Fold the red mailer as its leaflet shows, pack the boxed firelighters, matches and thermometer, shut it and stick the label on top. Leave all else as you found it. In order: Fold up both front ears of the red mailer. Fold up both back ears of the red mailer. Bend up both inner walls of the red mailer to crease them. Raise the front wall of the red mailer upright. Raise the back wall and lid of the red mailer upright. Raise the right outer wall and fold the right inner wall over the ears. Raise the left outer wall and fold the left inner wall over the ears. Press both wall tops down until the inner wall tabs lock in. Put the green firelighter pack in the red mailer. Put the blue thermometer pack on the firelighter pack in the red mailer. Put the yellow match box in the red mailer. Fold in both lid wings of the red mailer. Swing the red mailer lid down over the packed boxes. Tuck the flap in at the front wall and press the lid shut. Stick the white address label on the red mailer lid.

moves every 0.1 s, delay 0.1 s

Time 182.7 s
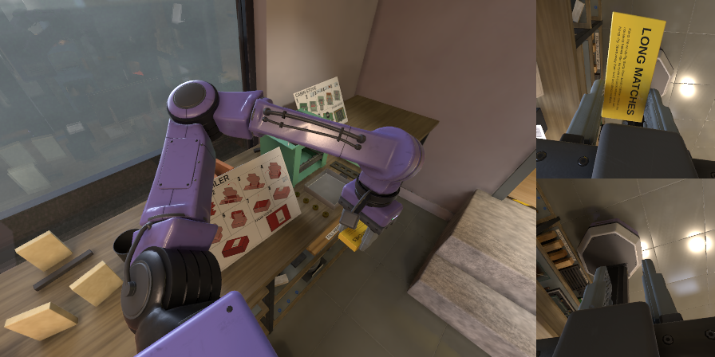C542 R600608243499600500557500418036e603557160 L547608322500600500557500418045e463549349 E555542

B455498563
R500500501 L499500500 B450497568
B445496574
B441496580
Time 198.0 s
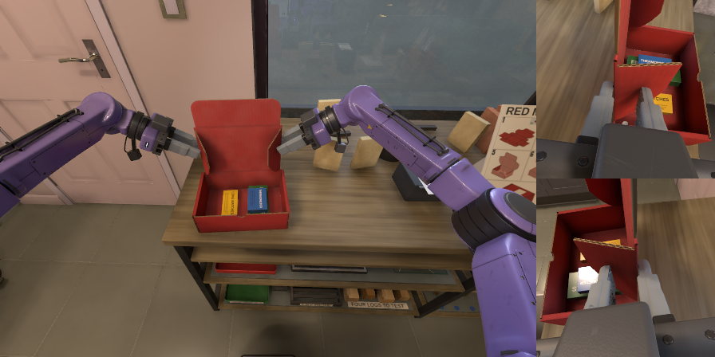C546 R507598375415553498495495600022e592580302 L455598372585553507505505400023e386570288 E500546

R496500499501500501478
R498500498503500501500 L503500498503500500500
R497501494508501501500e513508493 L503501494507499500500
R498502489514502501500 L503502489513499501500
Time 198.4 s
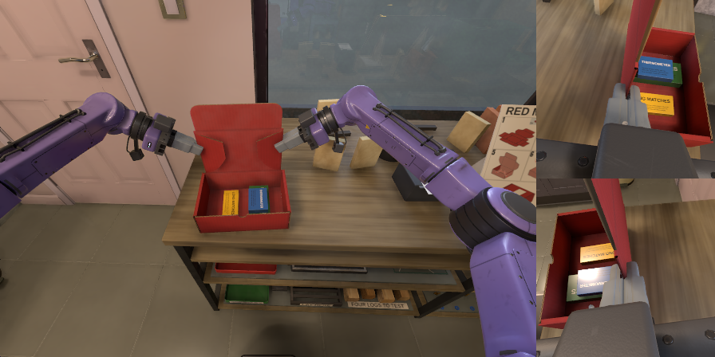C546 R506598374415553498493493600004e593580302 L456598372585553507504507400003e385571287 E500546

R498504483521502502500 L503504482521499501500
R498506478527502502500 L504506478527499501500
R499509476531501503500 L504509475531499501500
R499512475532501503500 L504511474532500501500
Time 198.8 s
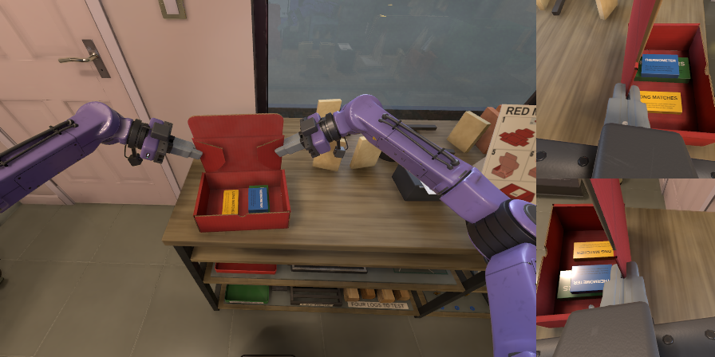C546 R506599370415552509494474596004e601583297 L456599367584551518504527404003e379572279 E500546

R499514475532501503500e532521469 L504514475532500501500
R499516477532501503500 L504516476531500501500
R499517479531501503500 L504518478531500501500
R498517482529501504500 L503518481528500500500
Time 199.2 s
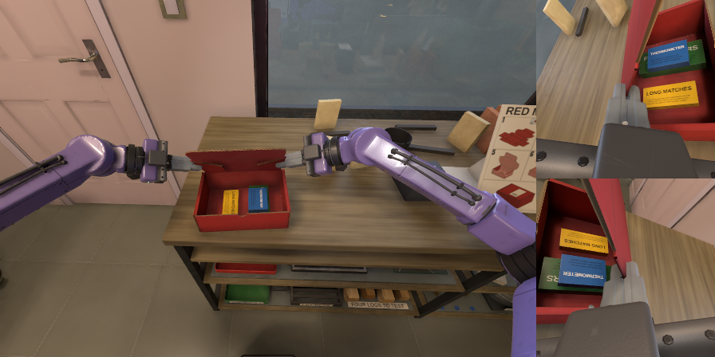C546 R507604361414542529494436576004e614591285 L456603359582541539503565424003e370577262 E500546

R498513487520501503500 L503513487519500500500
hold
hold
hold
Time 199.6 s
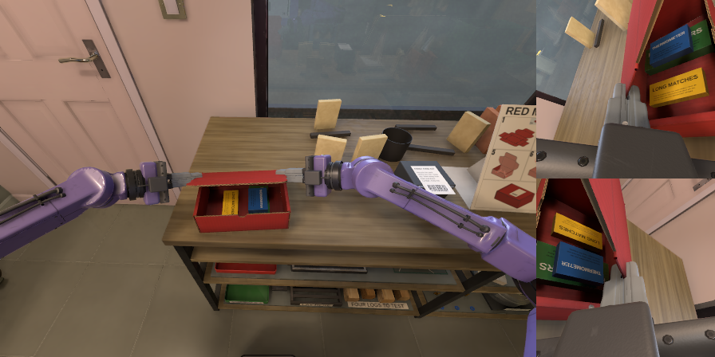C546 R507607357414534537495420560003e617593281 L457607355582533547502580440003e368579258 E500546

hold
R498500500500501502517
hold
L502502500500500499500
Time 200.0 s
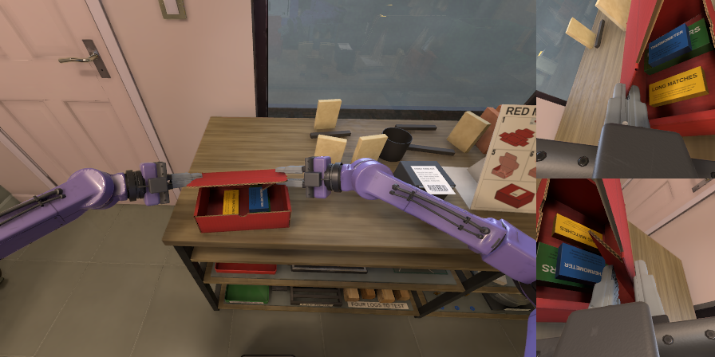C546 R507608357414533538495420560021e617594281 L457607355582533547502580440003e368579257 E500546

R499500501
R502499501500500501500
R516497501
R531490500499501500540
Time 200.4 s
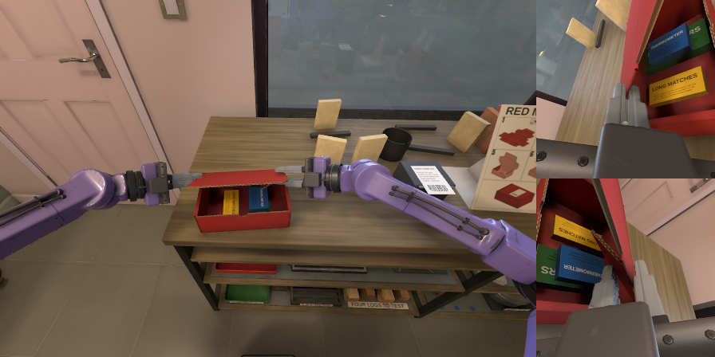C546 R507607357413532538496420560021e617594281 L457607355582533547503580440003e368579258 E500546

R534471493495505494540e517478483
R522452485489509487531
R497443479484513480500
R473447478482516476500
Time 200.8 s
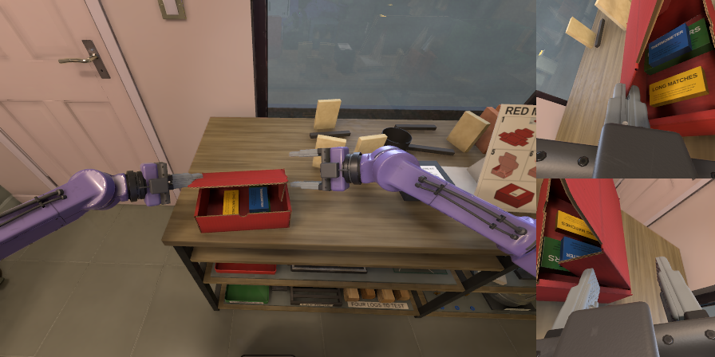C546 R515595353420545540493427568064e621584277 L457607355582533547502580440003e368579258 E500546

R451463482481518475500e453442553
R436478487481518475500e430439560 L500501500
R421488487481518477500e410437558
R412496488481518479500e395438548
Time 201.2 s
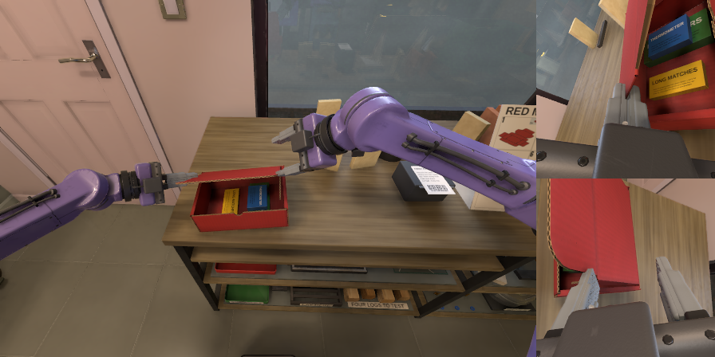C546 R500583347446575539487448584064e604563294 L453607355582531547503581441003e368579256 E500546

R419506493484518480500e393449533
R441506493486516483500e410462515
R464511488491510488500
R482516485
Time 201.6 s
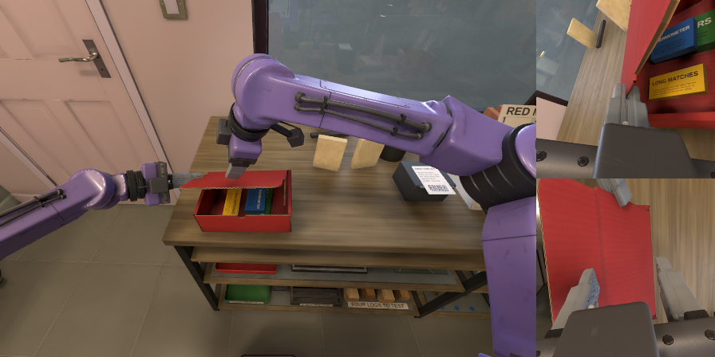C546 R477585344471590532494465593064e573549303 L457607355582532547502581441003e369579258 E500546

R495522485
R500527487
R500532491e506513505
R498535497e504516506
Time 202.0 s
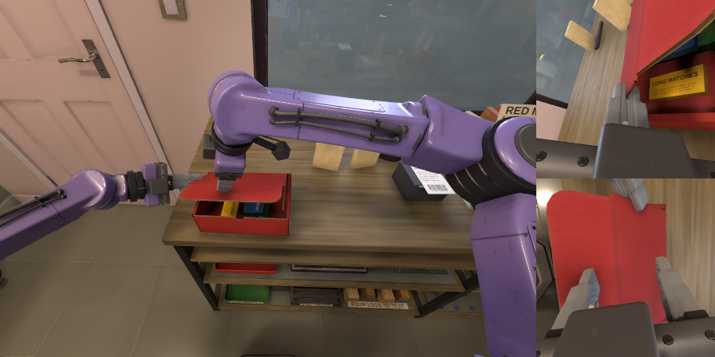C546 R476592340473591532495465594063e572549303 L457608354582533546499582442003e368579258 E500546

R497535505e501518507
R498532511e499518507
R498527515
R497524517500500501491
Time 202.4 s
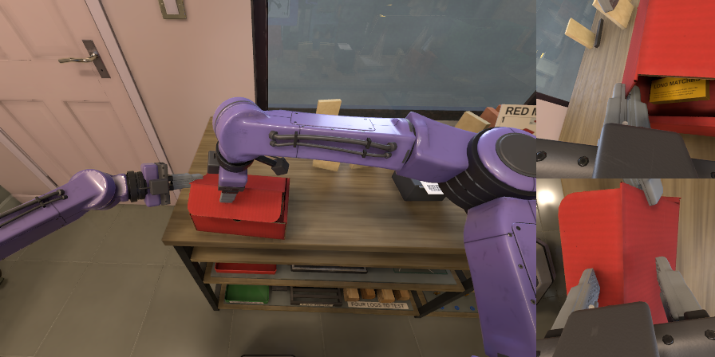C546 R476602342473591531495466594064e572554305 L457608355581534547499582443004e368579258 E500546

R497519515501500501500
R498515512502501501500 L502499498498501496500
R500511506504500501500 L503502496500502496500
R500510502507500501500 L503504495503501497500
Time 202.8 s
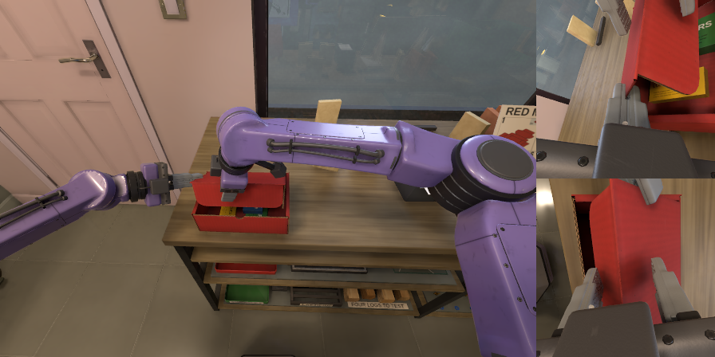C546 R475606345473591532495466594055e571557306 L457608355581533549501582442003e368579257 E500546

R501512498510500501500 L503506493507501497500
R501515497513500501500e507504500 L502508492510502497500
R500517496516500501500e506505500 L502511492512502497500
R500518496517499501500 L502511492513502498500
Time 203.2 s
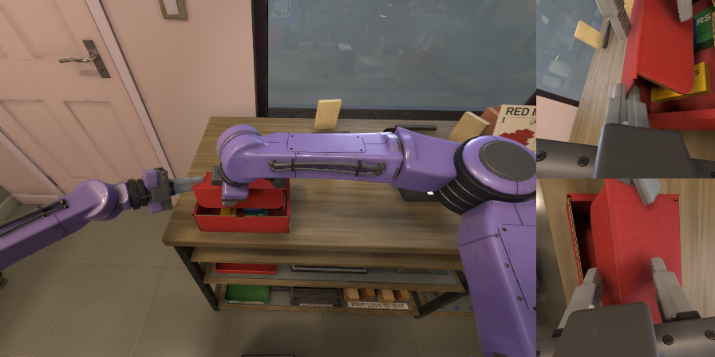C546 R475611344472586543496454589055e573558305 L457610353581526553502588453003e368581255 E500546

R500514497513499501500 L502509494509502499500
L502505496504502499500
hold
L501501498
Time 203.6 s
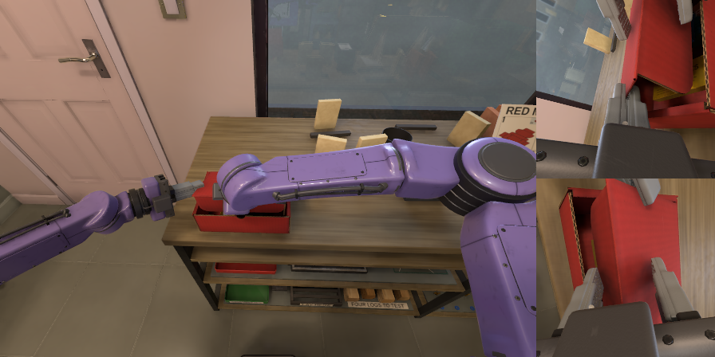C546 R475613343471580553496444583055e574558305 L457612352581522555501593462003e367582254 E500546

hold
hold
L501501498498502498515
hold
L500500499499501498500
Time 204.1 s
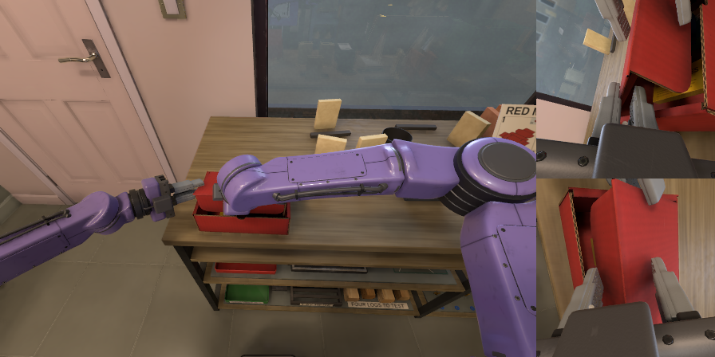C546 R475613343471580553496444583055e574558305 L457612352582522554501592461018e368582254 E500546

hold
L492498500
L479497501
L465494501498500500512
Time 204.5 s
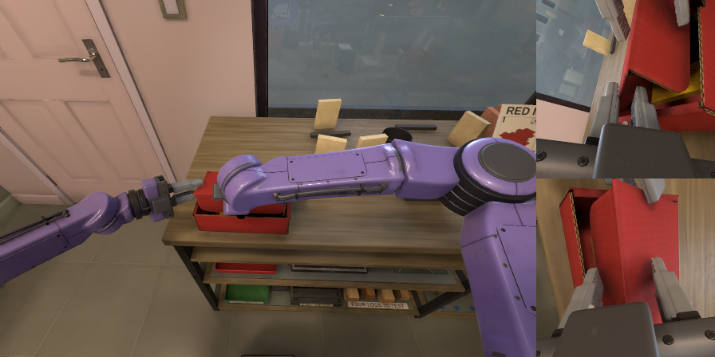C546 R475613343471580553496444583055e574558305 L455612352582521553502592461018e367582252 E500546

L458492501494499502500
R501501496499503500507 L460488501488498503500
R503503489497507500500 L468485500482496505500
R503507483494509500518 L476482499478495507500
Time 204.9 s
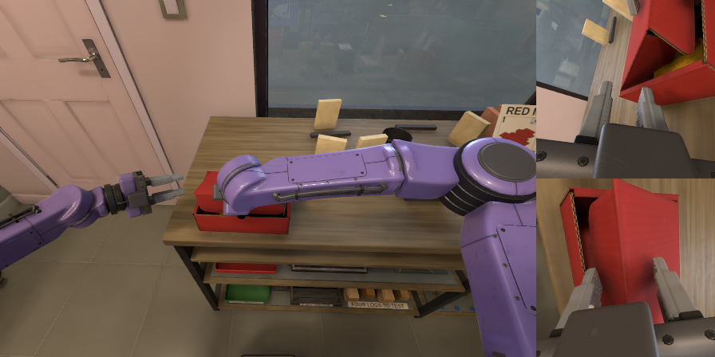C546 R476614343472580553497445583062e574558305 L444609352581527552501589454030e366580248 E500546

R502513481491506500500 L481479498476494508500
R501518482489503500504 L484477497475493508500
R500522485488501500500e499512504 L485477497475493508500
R500522489488500500500 L486476498475493508500
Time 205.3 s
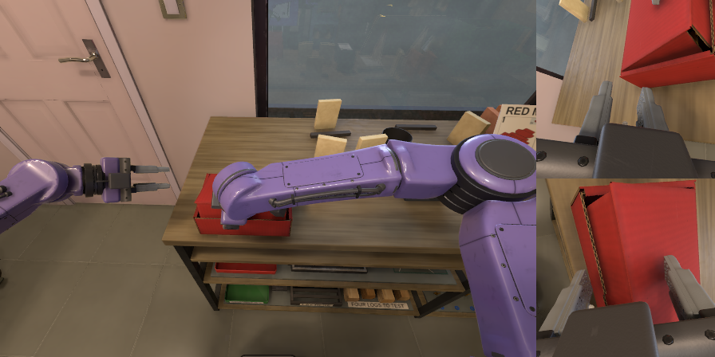C546 R476619336476586545503454589080e572557306 L436601351573550546497571429030e366577247 E500546

R500519493488500500500 L487476497475493508500
R500515496489500501500 L489480497479494507500
R500512498 L494487498
R500504499
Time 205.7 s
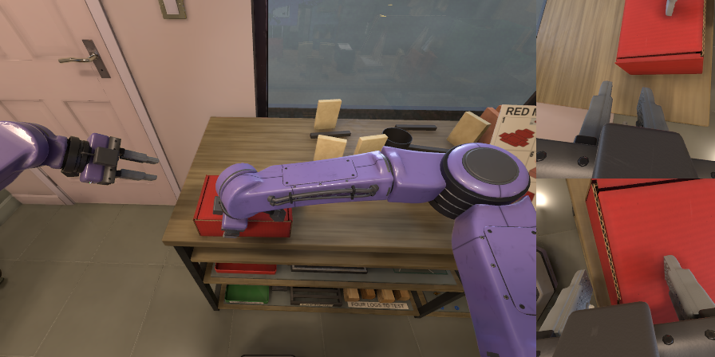C546 R476625335475590535503465594080e572562307 L432595350566566537497551414030e367576253 E500546

R500493500
R500477500497500500500e501490497 L500500500
R500458500494500500500e500485496
R500455499493500500500
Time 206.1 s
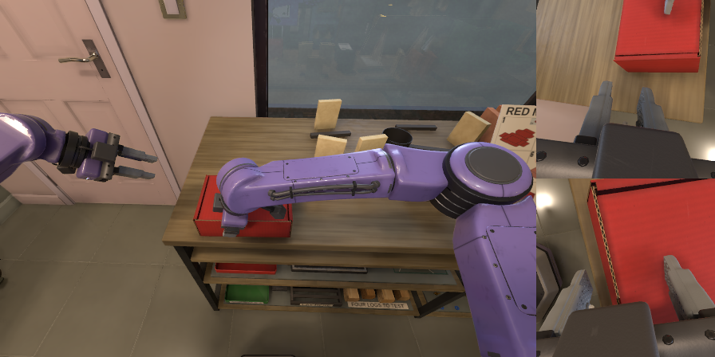C546 R476621335475591533503467594080e573560306 L432594350565566536497550414030e367575253 E500546

R500468498
R500486499497500500500
hold
hold
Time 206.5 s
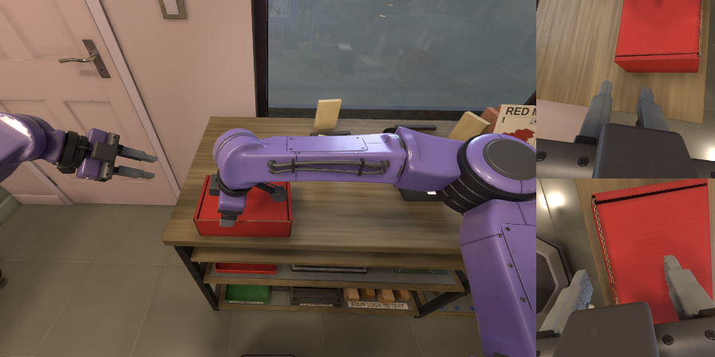C546 R476611334475593527503473596080e573556305 L432594350565566537497550414030e367575253 E500546

hold
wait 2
R519501501497505506470
R540501503493510513500e555516490
R561501504489515521500e580527480
